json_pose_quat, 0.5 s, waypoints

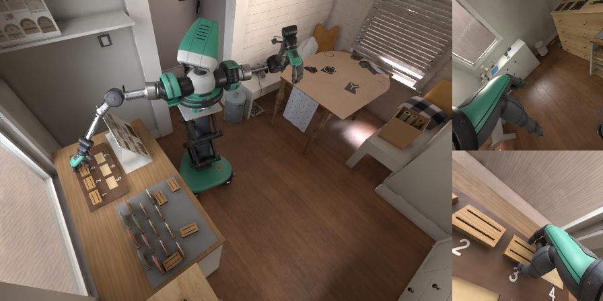R 65 -852 34, 0 1 -100, 17 -99 -1, 30, tips 15 15 124, 14 75 125, 6 45 63, -11 43 56, -22 42 51. L 342 392 592, 0 0 -100, -100 0 0, 96, tips 15 12 123, 21 -106 124, 4 -106 125, -13 -107 122, -28 -104 102. Base. Camera 1117 -440 1268, -52 32 -79, 45 89 6
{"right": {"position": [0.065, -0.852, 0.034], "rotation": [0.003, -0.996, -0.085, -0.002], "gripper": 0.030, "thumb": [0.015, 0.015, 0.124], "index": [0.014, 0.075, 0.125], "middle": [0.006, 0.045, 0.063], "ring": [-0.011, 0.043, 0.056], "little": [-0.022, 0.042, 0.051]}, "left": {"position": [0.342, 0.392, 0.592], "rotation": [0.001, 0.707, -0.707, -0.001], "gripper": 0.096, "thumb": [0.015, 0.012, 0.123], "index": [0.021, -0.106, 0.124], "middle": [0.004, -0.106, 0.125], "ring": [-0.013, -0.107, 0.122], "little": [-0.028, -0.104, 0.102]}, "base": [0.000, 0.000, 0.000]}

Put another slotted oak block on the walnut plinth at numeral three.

{"right": {"position": [0.066, -0.852, 0.034], "gripper": 0.035, "thumb": [0.015, 0.011, 0.124], "index": [0.014, 0.079, 0.125], "ring": [-0.010, 0.043, 0.056], "little": [-0.022, 0.042, 0.050]}, "left": {"position": [0.343, 0.392, 0.591]}}
